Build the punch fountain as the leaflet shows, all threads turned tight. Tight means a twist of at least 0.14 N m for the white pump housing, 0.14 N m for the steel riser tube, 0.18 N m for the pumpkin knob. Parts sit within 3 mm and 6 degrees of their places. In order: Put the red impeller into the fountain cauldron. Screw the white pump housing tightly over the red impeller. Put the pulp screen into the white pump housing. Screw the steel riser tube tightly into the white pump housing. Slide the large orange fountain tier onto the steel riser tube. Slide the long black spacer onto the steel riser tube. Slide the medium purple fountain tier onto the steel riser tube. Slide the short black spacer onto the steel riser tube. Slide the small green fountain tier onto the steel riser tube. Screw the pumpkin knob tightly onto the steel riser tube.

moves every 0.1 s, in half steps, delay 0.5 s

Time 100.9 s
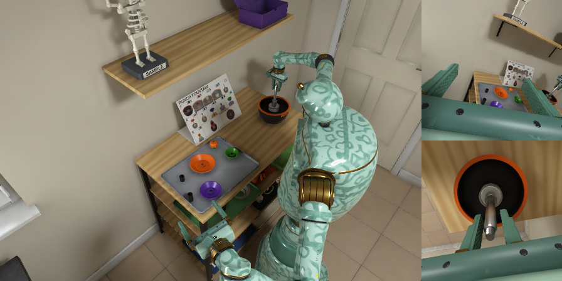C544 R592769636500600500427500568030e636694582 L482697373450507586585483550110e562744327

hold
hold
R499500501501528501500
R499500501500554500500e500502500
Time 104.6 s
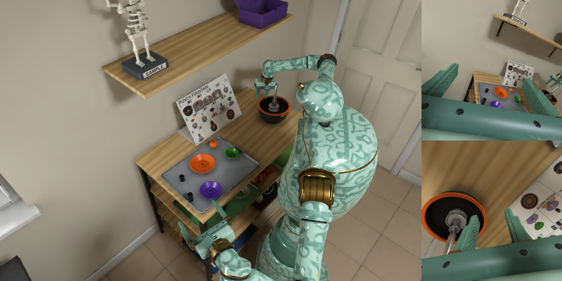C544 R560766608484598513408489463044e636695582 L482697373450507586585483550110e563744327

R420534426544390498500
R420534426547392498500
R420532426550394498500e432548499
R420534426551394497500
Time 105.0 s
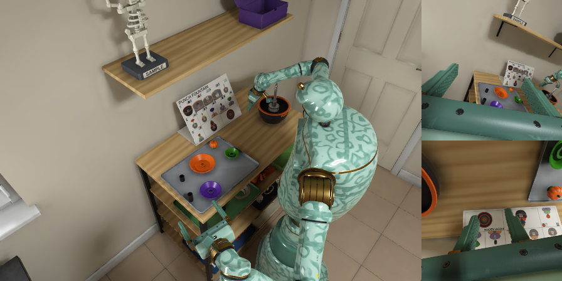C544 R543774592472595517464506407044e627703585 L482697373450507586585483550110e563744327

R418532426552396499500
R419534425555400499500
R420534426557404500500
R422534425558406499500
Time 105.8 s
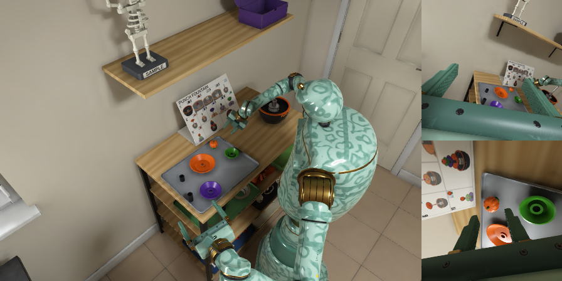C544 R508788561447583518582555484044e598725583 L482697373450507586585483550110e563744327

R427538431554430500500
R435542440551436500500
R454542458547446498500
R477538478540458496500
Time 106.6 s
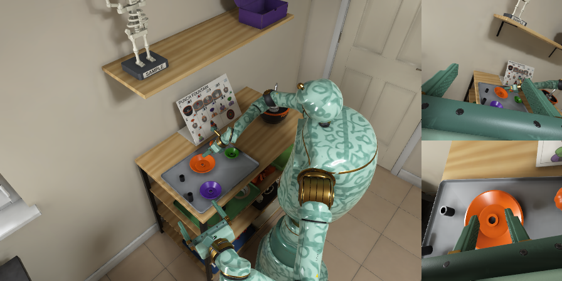C544 R476804531432572511529514595044e566735564 L482698373450507586585483551110e562744327

hold
R501500501
R503500503
hold
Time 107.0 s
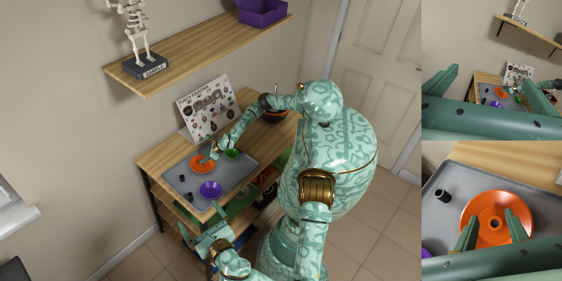C544 R475808529431572511515499599044e564735562 L482697373450507586585483550110e562744327

R501500501
hold
hold
hold
R497512500
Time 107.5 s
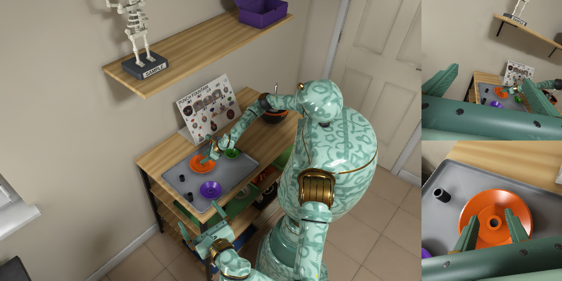C544 R475808529431572511515499599044e564735562 L482698373450507586585483550110e562744327

R494526500
R494536500
R494538500
R497534500
R500526500
R501514499
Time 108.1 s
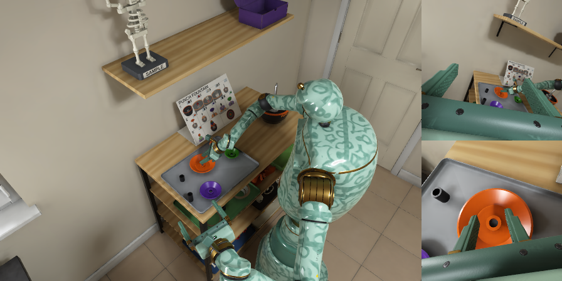C544 R474811529431572511515499599044e564736561 L482697373450507586585483550110e562744327

hold
hold
R501500501500500500492
hold
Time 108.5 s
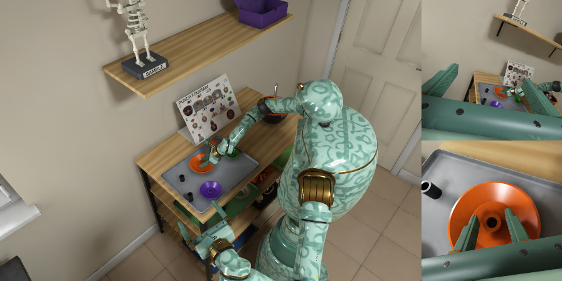C544 R473818529431572511515499599044e563740557 L482698373450507586585483550110e562744327

R500500500500500500492
hold
R500500500500500500492
hold
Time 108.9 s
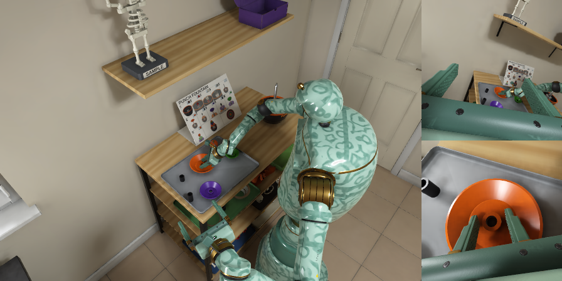C544 R473818529431572511515499599037e563741557 L482698373450507586585483550110e562744327

hold
hold
R500482500
R503464503
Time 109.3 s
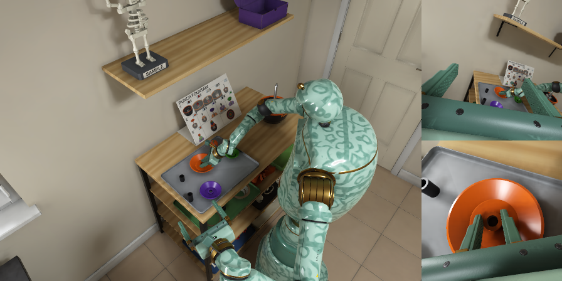C544 R473818529431572511515499599030e563741557 L482697373450507586585483550110e562744327

R513442515500502500500
R531430529500506500500
R553434550500512500500
R567446566500518500500
R577452574500522500500
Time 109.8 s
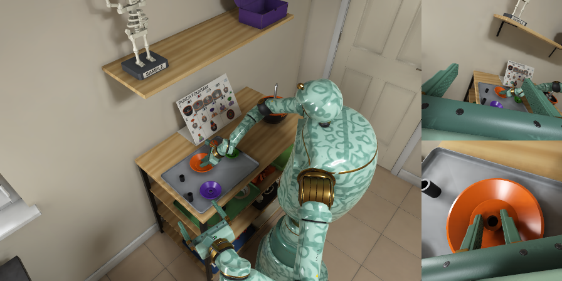C544 R474815529431572511515499599030e563739559 L482698373450507586585483550110e562744327

R577454574500524500500
R578454575500524500500
R578454575500524500500e571460541
R578454575500526500500
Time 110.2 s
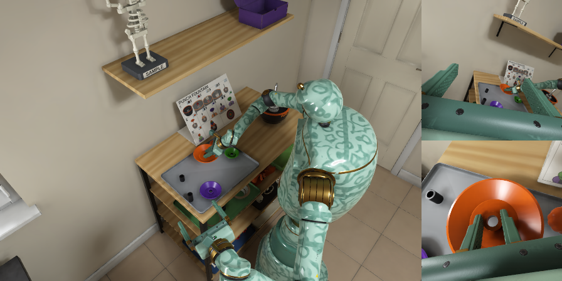C544 R483802539432572516523499597030e572732570 L482698373450507586585483550110e562744327

R578454575501528499500
R578452575501528499500
R581452575500530500500
R579454577500530500500
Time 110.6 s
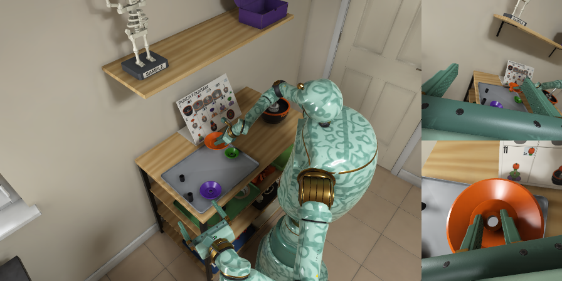C544 R500792554436572527539499592030e588725580 L482698373450507586585483550110e562744327

R579454577500530500500
R580452574500530500500
R580452574500530500500
R580452574501530499500
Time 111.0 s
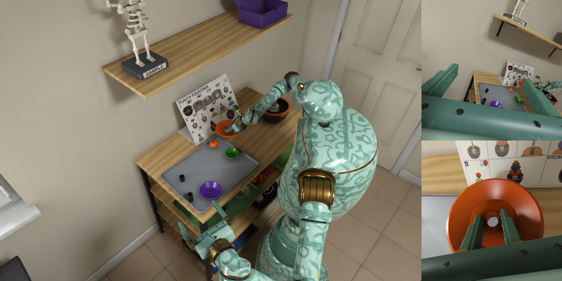C544 R516783569443572539556499583030e604717585 L482698373450507586585483550110e562744327

R581452575501530499500
R580454574500528500500
R580454574500528500500
R580452574500528500500e571474474
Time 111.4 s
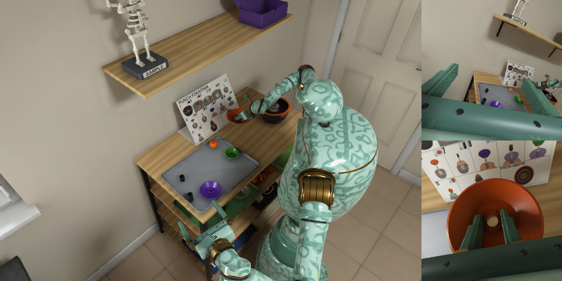C544 R532773585452572550572500569030e620708586 L482697373450507586585483550110e562744327

R578452572503528500500
R580454571503526500500
R580454571500526500500
R580454571500524500500e550484469
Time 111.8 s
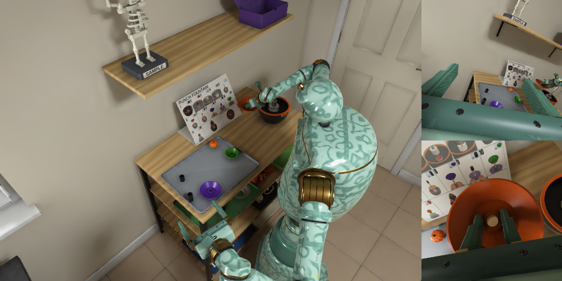C544 R549764600464572559585500553030e636700583 L482697373450507586585483550110e562744327

R578452569500524500500e546488470
R578454572500522500500e540492472
R577460571501520499500
R570484563503516500500
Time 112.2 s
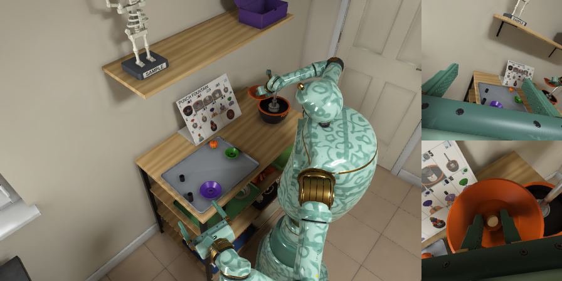C544 R566754615476572565593499536030e650695576 L482697373450507586585483550110e562744327

R561510553501512501500
R539528535500506500500
R515532514
R503522503
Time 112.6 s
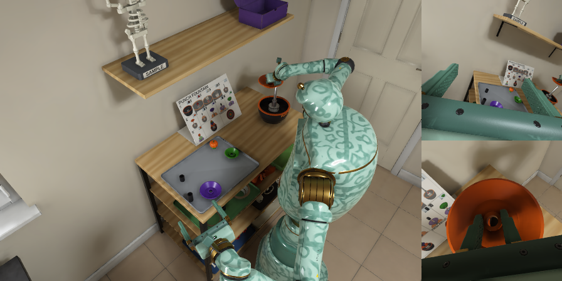C544 R583745630486572568598499520030e658693570 L482697373450507586585483550110e563744327

R499508499
R500500497
hold
hold
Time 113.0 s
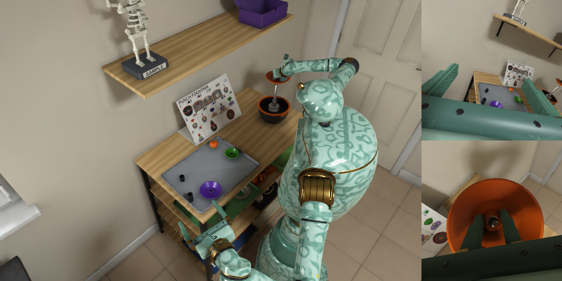C544 R592749638490572569599499515030e660692569 L482697373450507586585483550110e563744327

hold
R499498499
hold
R499498499
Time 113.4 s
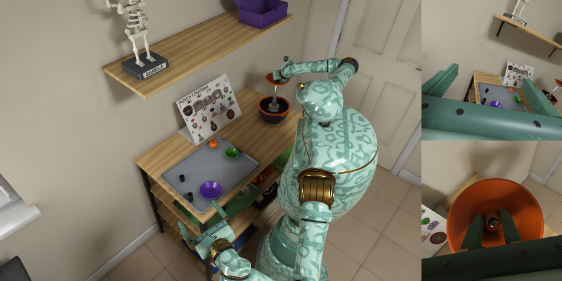C544 R591750638490572569599499515030e660692569 L482697373450507586585483550110e563744327

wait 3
R500502500
R499506501
R497510503
R499510501
R501510501e497510503
R501510501
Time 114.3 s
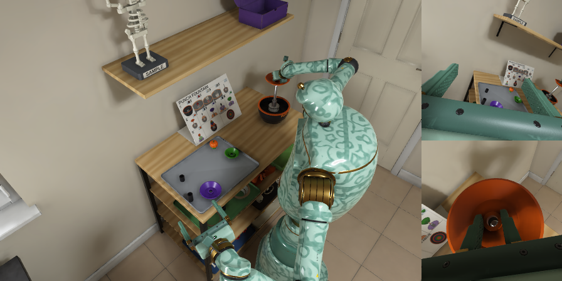C544 R591750637490572569599499515030e660692569 L482697373450507586585483550110e563744327

R500510500
R500510500
R500512500
R501512499
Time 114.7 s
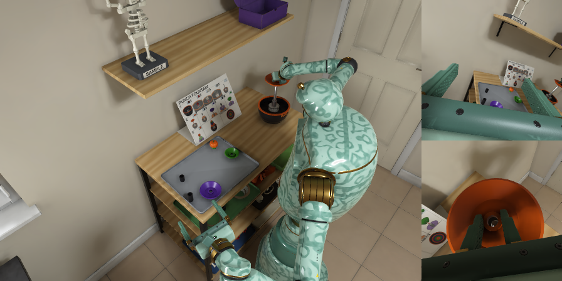C544 R591752638490572569599499515030e659693570 L482697373450507586585483550110e563744327

R501510499
R499510499
R500510500
R500510500
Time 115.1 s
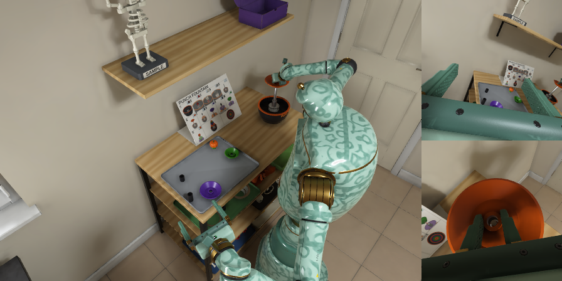C544 R591755638490572569599499515030e659694570 L482697373450507586585483550110e562744327

R500496500
hold
R500494500
hold
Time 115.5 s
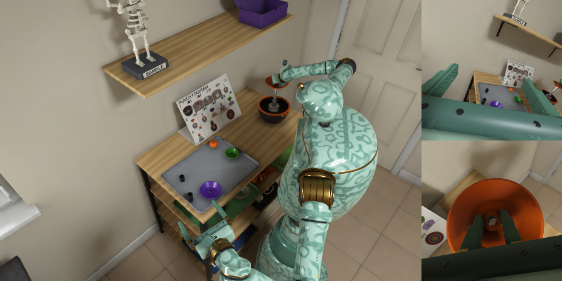C544 R591757638490572569599499515030e658694570 L482697373450507586585483550110e562744327

hold
hold
R500500500
R500504500
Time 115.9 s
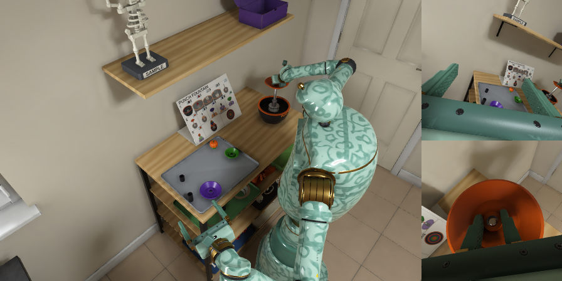C544 R591757638490572569599499515030e658694570 L482697373450507586585483550110e562744327

R500508500
R500510500
R500508500
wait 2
R500516500
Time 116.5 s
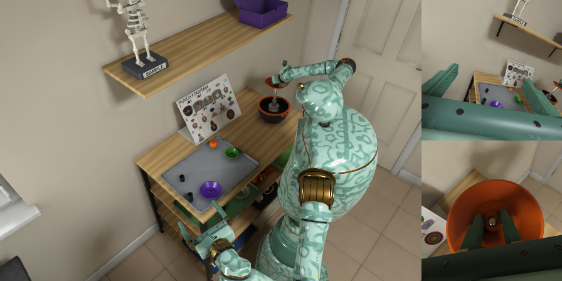C544 R591758638490572569599499515029e658694571 L482697373450507586585483550110e562744327

R500536500
R500558500
R500570500
R500574500e478522517
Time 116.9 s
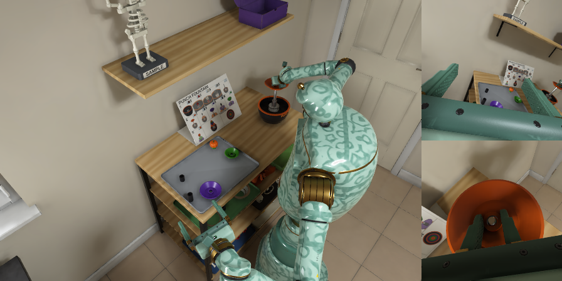C544 R591759638490572569599499515029e658694571 L482697373450507586585483550110e562744327

R500572500
R500564500
R500552500
R500536500500502500500
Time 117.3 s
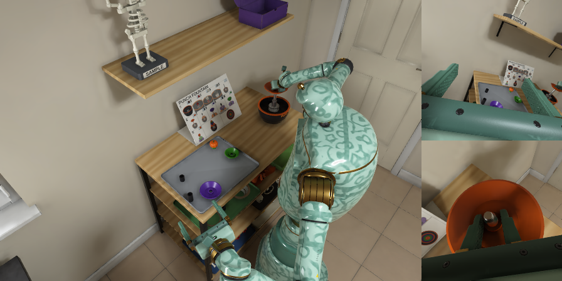C544 R591770638490572569599499515029e654696573 L482697373450507586585483550110e563744327

R500522500
R500510500
hold
hold
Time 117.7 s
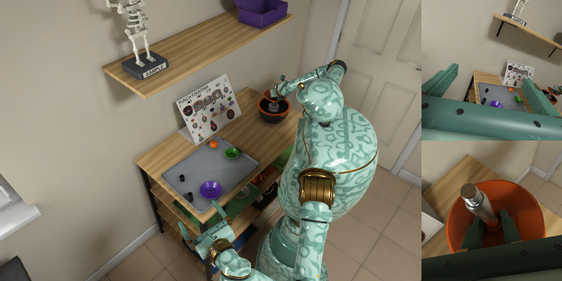C544 R591784638490572569599499516029e649700577 L482697373450507586585483550110e563744327

R500500503500500500500
hold
hold
hold
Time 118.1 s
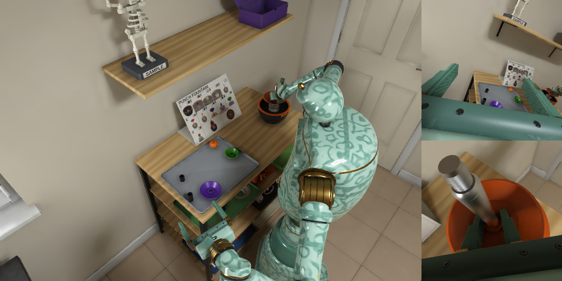C544 R591786638490571570599499515029e647700578 L482698373450507586585483550110e563743327

R500500500
hold
hold
hold
R500500500500500500515
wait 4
R502494493497500500500
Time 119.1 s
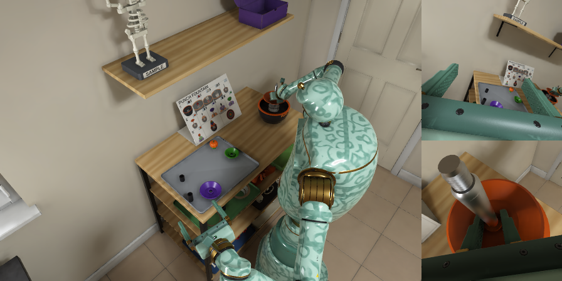C544 R591786638490571570599500515029e648700578 L482697373450507586585483550110e563744327

R504484483
R506468468
R508452455
R493454442499496499500
R470470430499490499500e513496491
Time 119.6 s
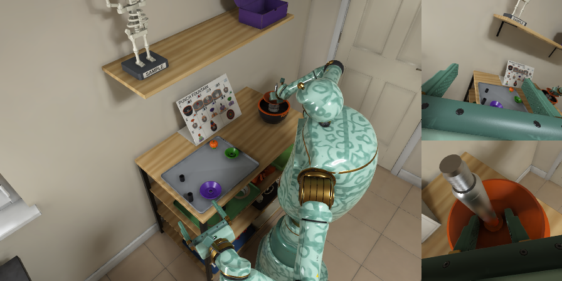C544 R591786637490571570599500515044e648700578 L482697373450507586585483550110e563744327

R446490422499484499500e491508505
R431504417497480497500e471514518
R425512414499478496500e457514527
R424514412499476496500e449520530
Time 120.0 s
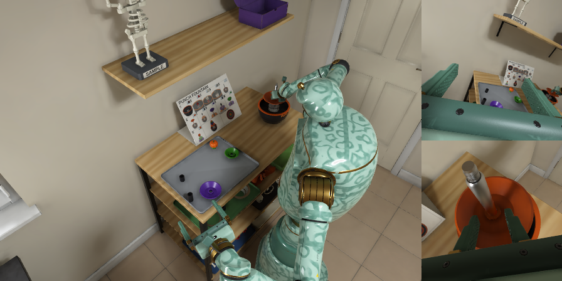C544 R591777628489572569599499516044e654697574 L482697373450507586585483550110e563744327

R426514411497474497500
R424512412497474497500
R426514411496472496500
R424512412496472496500
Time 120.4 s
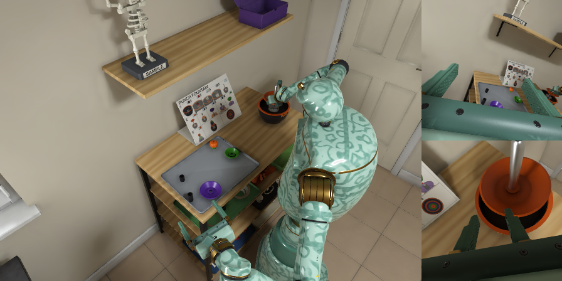C544 R578777611482573566596498529044e650699577 L482698373450507586585483550110e563744327

R423512411496470496500
R426512411497470497500
R426512411497470497500
R426512411496470496500
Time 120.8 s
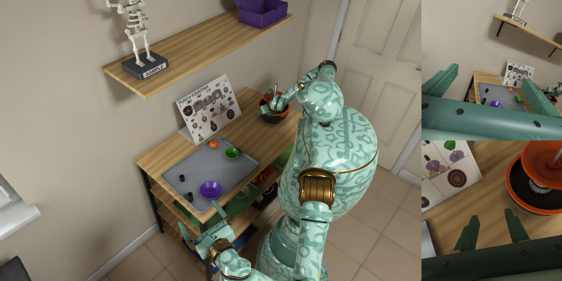C544 R562780593472574561589496546044e636703583 L482697373450507586585483550110e563743327

R424512409496468496500e405524499
R426512411496468496500e404522492
R427512412497468497500e407520486
R426512408496468496500e408520481
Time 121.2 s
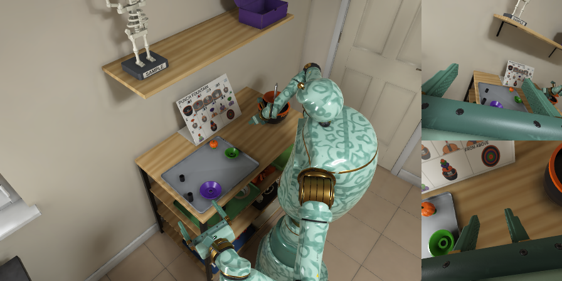C544 R546783574462576552576494564044e618709586 L482697373450507586585483550110e563743327

R427512410496468496500e411516475
R426510408495468497500
R427510410496468498500
R428512411497468497500
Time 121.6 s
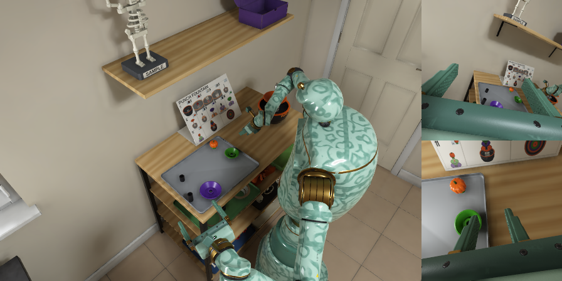C544 R530785555454579541560493580044e598714585 L482698373450507586585483550110e563744327

R428512411497468497500
R428510411496470496500
R427510410496470496500
R428512408495470497500
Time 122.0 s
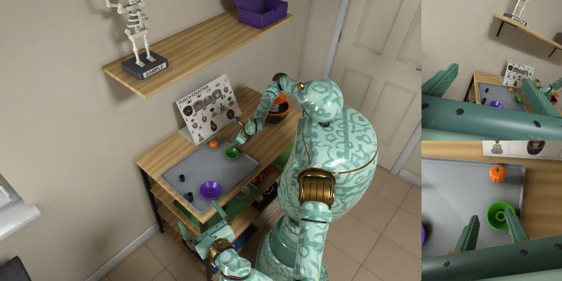C544 R514788536448581528540494592044e579718578 L482697373450507586585483551110e563743327

R430512410496470498500e437502441
R430510413497472497500
R427510412497472497500
R428510411496474498500
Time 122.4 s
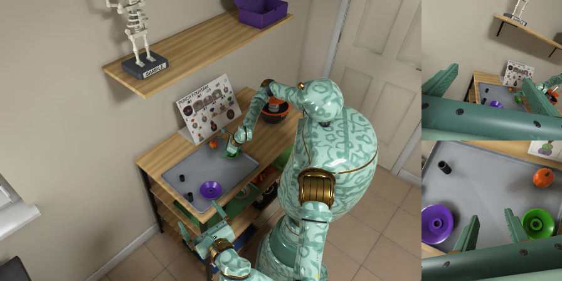C544 R499791517447583515518494598044e563720568 L482697373450507586585483551110e563743327

R430510413496476498500
R428510411496476498500
R431516414497478497500
R435520421497482500500
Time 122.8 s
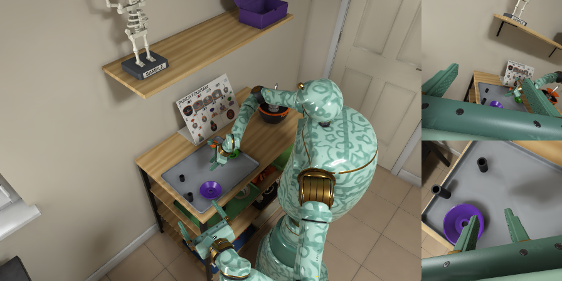C544 R484793498447585502497496600044e550721554 L482698373450507586585483551110e563744327

R448526439499488501500
R467530463499494501500
R484524485
hold
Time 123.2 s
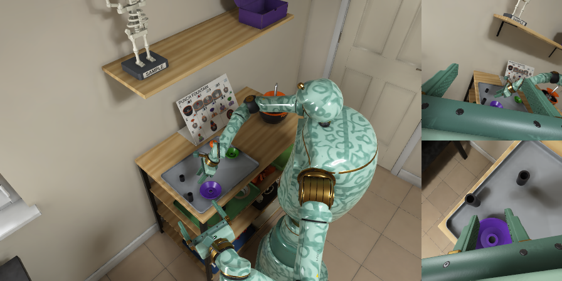C544 R469796479450586491480498598044e541724536 L482698373450507586585483551110e563744327

hold
R501502504
hold
R499508501
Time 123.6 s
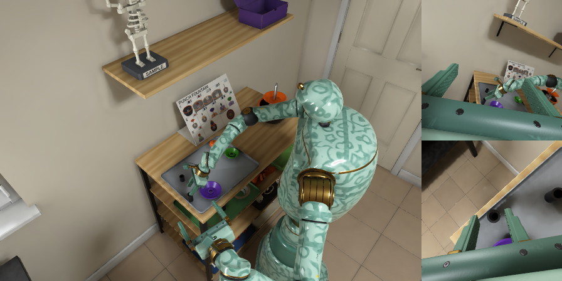C544 R461802469451586488474499597044e538728522 L482698373450507586585483550110e563744327

R496520501
R494532500
R497538500
R500536500
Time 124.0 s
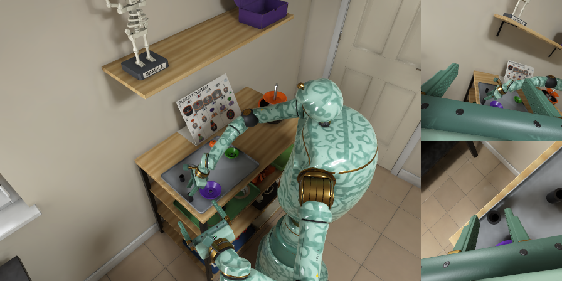C544 R461802470451586488474499597044e538729522 L482698373450507586585483550110e563744327

R500530500
R500518500
hold
hold
